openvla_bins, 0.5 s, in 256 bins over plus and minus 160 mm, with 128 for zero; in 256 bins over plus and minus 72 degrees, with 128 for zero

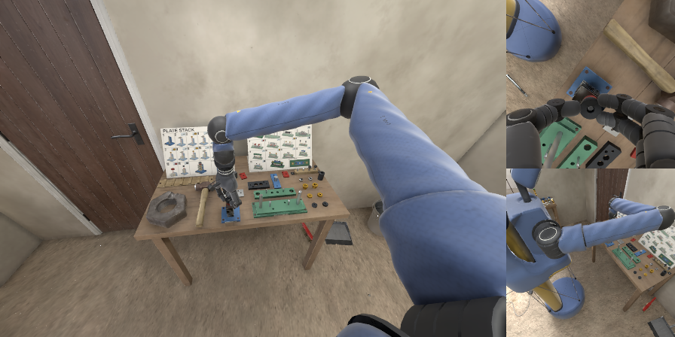R -111 150 774, -2 77 64, -65 -50 57, 23, tips 0 -26 158, 15 20 160, -15 20 160. Base. Head -14 38. Camera 1499, 0 -78 -62

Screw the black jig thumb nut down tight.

128 127 128 128 135 133 46 128 120 131 128 135 131 128 136 130 128 128 128 128 128
